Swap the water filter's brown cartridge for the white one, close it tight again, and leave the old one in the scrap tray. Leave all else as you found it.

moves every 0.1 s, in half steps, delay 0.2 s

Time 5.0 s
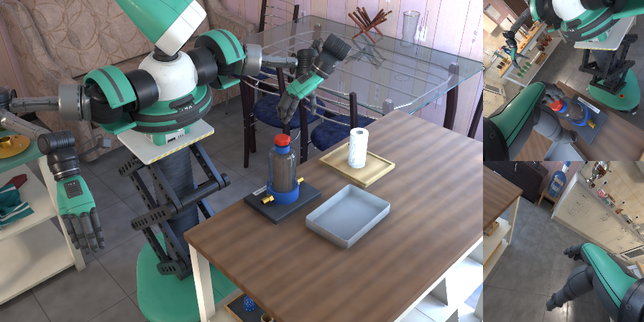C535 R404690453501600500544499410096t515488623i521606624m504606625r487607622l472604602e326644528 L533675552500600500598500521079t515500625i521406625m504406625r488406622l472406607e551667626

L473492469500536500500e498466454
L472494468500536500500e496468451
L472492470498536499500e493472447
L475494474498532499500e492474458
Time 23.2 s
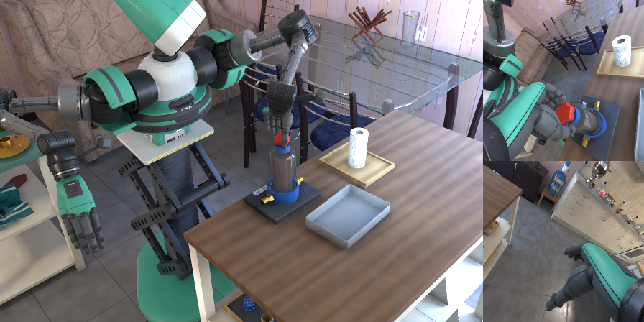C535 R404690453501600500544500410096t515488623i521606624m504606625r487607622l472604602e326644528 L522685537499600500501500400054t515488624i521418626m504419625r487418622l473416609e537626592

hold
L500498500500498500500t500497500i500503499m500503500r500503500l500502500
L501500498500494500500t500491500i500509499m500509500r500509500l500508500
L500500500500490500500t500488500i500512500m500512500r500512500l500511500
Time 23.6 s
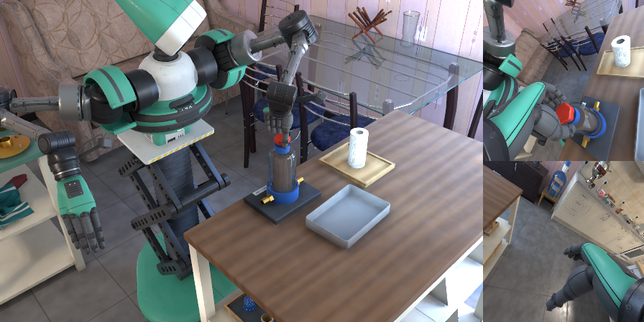C535 R404690453501600500544500410096t515488623i521606624m504606625r487607622l472604602e326644528 L522685537500600500501500400054t515488624i521418626m504419625r487418622l473416609e537626591

L499500502500480500500t500495499i500502500m500501500r500505500l500506500
L500500504498450499500t501485497i499506499m500502499r500501500e507500513
L498500504500420500500t503470490i499513496m501506497
L498498504500406500500t505462486i499519495m501510497e518502536
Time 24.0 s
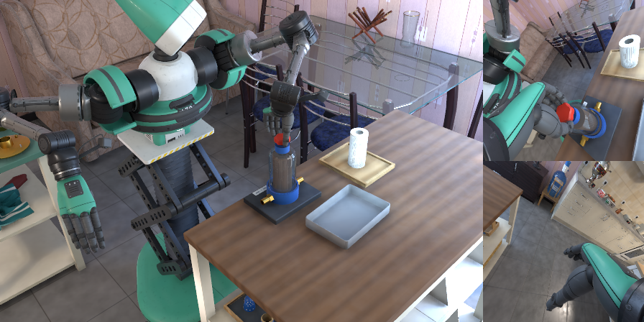C535 R404690453501600500544500410096t515488623i521606624m504606625r487607622l472604602e326644528 L522685538500600500514500401039t515480624i521426625m504425625r487428622l473426610e537626592

L497498505499402502500m500510497
L496496507499402502500t504462485i499523494m500515497r500505500l500505500
L495498506499402502500i499524493m500516496
L494498504500402500500t504462484m501515496e534534580
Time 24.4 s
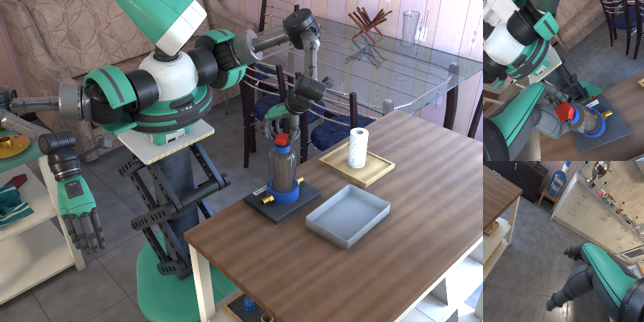C535 R404690453501600500544500410096t515488623i521606624m504606625r487607622l472604602e326644528 L522685538500600500580500440035t515476624i521427625m504425625r487428622l473426610e543628602

L494498504500402500500t504462485i499522494e532542588
L495498502499402502500t503465487i499520495m501513497
L493498501499402502500t503467488i499518495m501512497
L494498499499404502500t503469489i499517496e498502589
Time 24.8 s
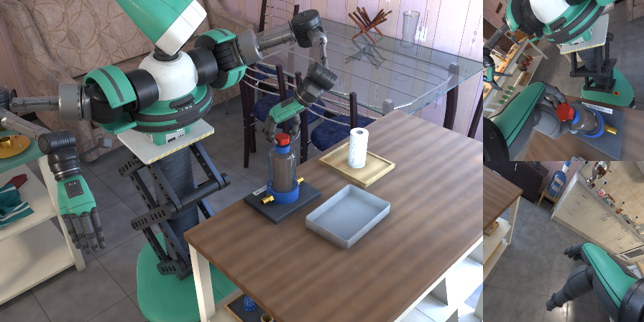C535 R404690453501600500544500410096t515488623i521606624m504606625r487607622l472604602e326644528 L522685539501600500600499509035t515476624i521428625m504426625r487432622l473430610e548634620

L494498499500404500500t502471491i500516496m500511497
L493498496500402500500t502473491i500515496m500510497
L493500496500402500500t502474492i499514497e484488563
L496500496498408499500t502475492i499513497m501509497e481478546
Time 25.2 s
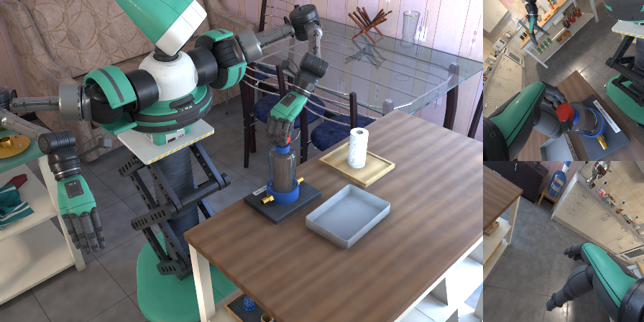C535 R404690453501600500544500410096t515488623i521606624m504606625r487607622l472604602e326644528 L521685539500600501575499566035t515477624i522428625m504426625r487432622l473430610e547634633

L496500496498414499500t502475493e486484529
L496500496500416500500e495498513
L498500495501414498500t504473492i499514497e505506494
L498500495501412498500e507496472
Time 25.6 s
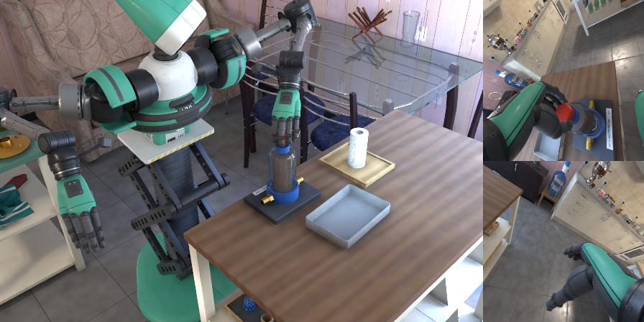C535 R404690453501600500544500410096t515488623i521606624m504606625r487607622l472604602e326644528 L520685538499600500510500600036t513477624i521429625m504426625r487432622l473430610e544632644

L501500494501408498500t506471491i499514496m500511497
L501500494501404498500t506470490i499515496
L501500494501400498500i499516496e483434415
L503498495501400498500t505470490
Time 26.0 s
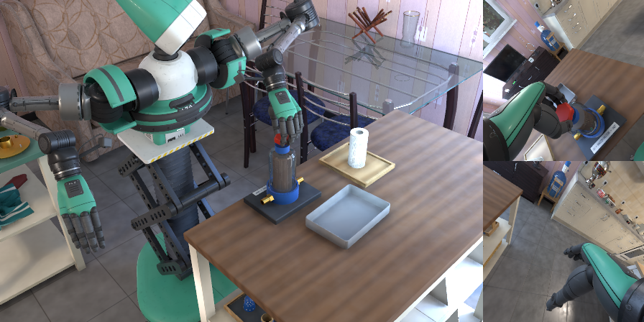C535 R404689453501600500544499410096t515488623i521606624m504606625r487607622l472604602e326643528 L520685537499600500445499584035t514477624i521428625m504426625r487432622l473430610e544627635

L504498496502402496500e466440398
L504498496504402497500
L504498496504402497500e459462403
L504498497503402499500e455468412
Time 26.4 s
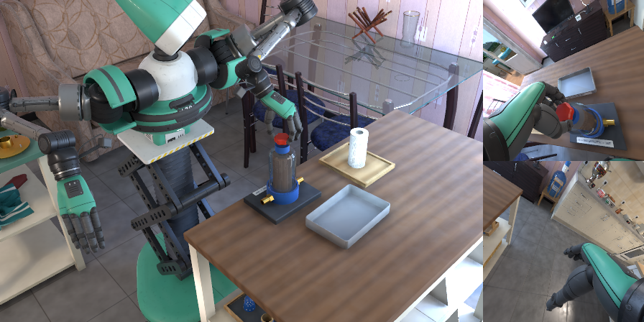C535 R404689453501600500544499410096t515488623i521606624m504606625r487607622l472604602e326644528 L520685537499600499406499535035t514477624i521428625m504426625r487432622l473430610e540617621

L505498498503402499500
L505498498503402499500e468494430
L504498500503402499500t504471491e463490441
L504498500503402499500e464490451
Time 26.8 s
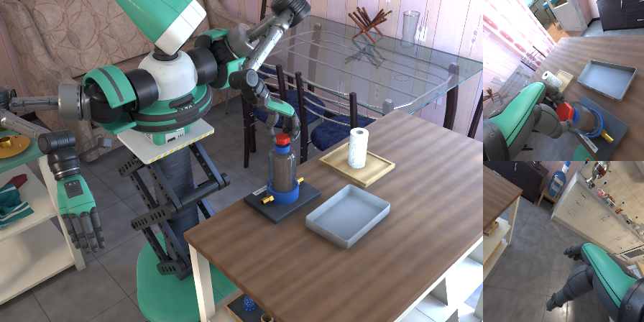C535 R404690453501600500544499410096t515488623i521606624m504606625r487607622l472604602e326643528 L521685536499600499411499455035t515477624i521428625m503425625r487432622l473430610e531611599

L504498502502402501500e467492459
L502498501502420501500t504473491i500516496e463484470
L501498498502458501500
L501498498500488500500t504474492i499515496m501511497
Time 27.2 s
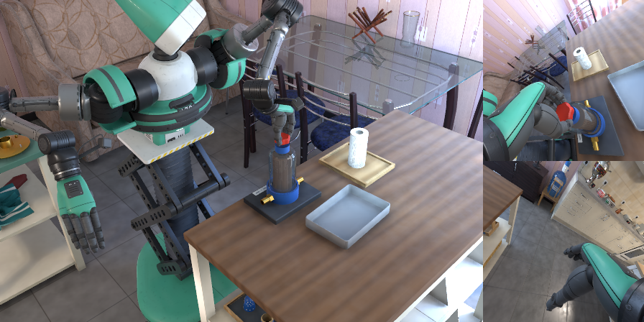C535 R404690453501600500544500410096t515488623i521606624m504606625r487607622l472604602e326643528 L522685537500600499454499411035t515476624i521428625m503425625r487432622l473430610e525609592

hold
Li499516496
Lt502485496i500509498m500506498
L500498500500504500500t500499500i500501500m500501500
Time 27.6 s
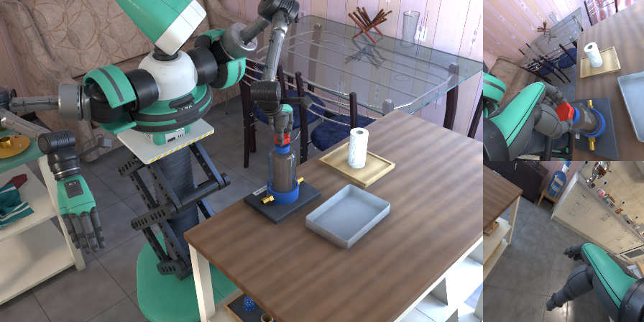C535 R404690453501600500544500410096t515488623i521606624m504606625r487607622l472604602e326644528 L522685537500600500464500407035t515476624i521427625m504425625r487432622l473430610e523608590

L500498500500510500500t500501500i500499500m500499500r500499500l500499500
L498498499500520500500t500501500i500499500m500499500r500498500l500498500
L498498499500540500500t500502500i500498500m500498500r500497500l500497500e493488510
L496500498500574500500i500498500m500497500r500496500l500496500
L496500500500600500500t500510500i500493500m500493500r500489500l500489500
